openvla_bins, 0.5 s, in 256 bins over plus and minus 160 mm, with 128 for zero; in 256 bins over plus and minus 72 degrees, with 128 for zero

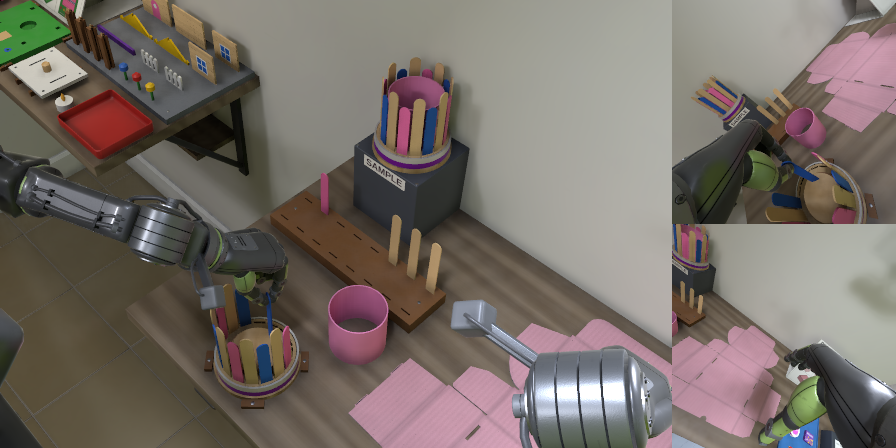R 220 183 670, 0 68 73, 71 -51 48, 96, tips 15 -12 123, 21 106 124, 4 106 125, -13 107 122, -28 104 102. L -97 104 1077, 8 64 76, -87 42 -26, 0, tips 15 -40 124, 17 -52 125, 6 -45 63, -10 -43 56, -22 -42 51. Base. Camera 1015, 0 -68 -73

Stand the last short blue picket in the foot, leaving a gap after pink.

128 128 128 128 128 128 255 128 128 128 128 128 128 128 128 128 128 128 128 128 128 128 143 128 135 128 128 128 2 128 128 128 128 128 128 128 128 128 128 128 128 128 128 128 128 128 128
